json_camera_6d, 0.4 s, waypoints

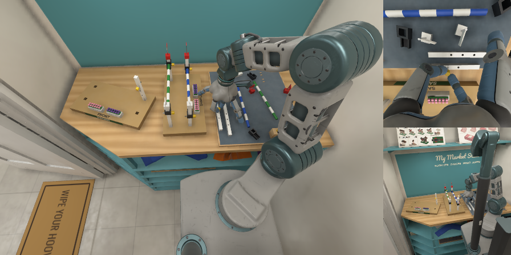R 124 -91 760, 0 50 87, -67 65 -37, 9, tips 0 -13 158, 114 0 147, 0 15 157, -113 0 146. Base. Camera 673, 0 -50 -87
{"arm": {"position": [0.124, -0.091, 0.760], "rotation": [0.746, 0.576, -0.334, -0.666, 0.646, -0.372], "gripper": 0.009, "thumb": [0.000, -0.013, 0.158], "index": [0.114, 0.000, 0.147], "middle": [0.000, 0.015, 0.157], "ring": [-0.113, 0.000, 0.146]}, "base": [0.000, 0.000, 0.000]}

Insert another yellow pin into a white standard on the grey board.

{"arm": {"position": [0.124, -0.093, 0.758], "rotation": [0.746, 0.577, -0.334, -0.666, 0.646, -0.372], "gripper": 0.016, "thumb": [0.000, -0.018, 0.158], "index": [0.114, 0.000, 0.147], "middle": [0.000, 0.020, 0.157], "ring": [-0.113, 0.000, 0.146]}, "base": [0.000, 0.000, 0.000]}
